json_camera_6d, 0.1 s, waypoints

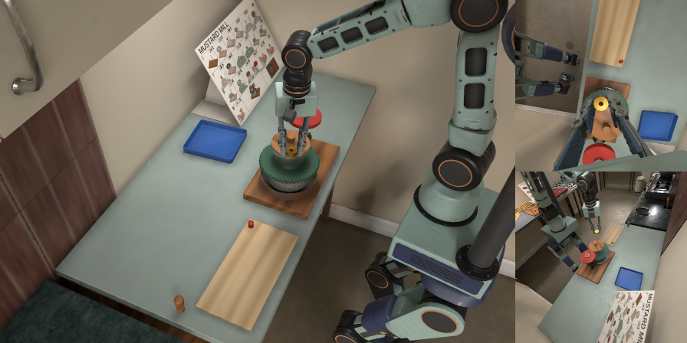R 87 -62 1224, -1 70 72, -100 2 -3, 28. Base. Camera 1070, 0 -70 -72
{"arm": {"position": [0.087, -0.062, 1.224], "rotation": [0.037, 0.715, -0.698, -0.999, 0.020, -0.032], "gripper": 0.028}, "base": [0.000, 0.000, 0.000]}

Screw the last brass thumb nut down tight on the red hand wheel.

{"arm": {"position": [0.102, -0.111, 1.244], "rotation": [0.067, 0.715, -0.696, -0.998, 0.042, -0.053], "gripper": 0.000}, "base": [0.000, -0.001, 0.000]}
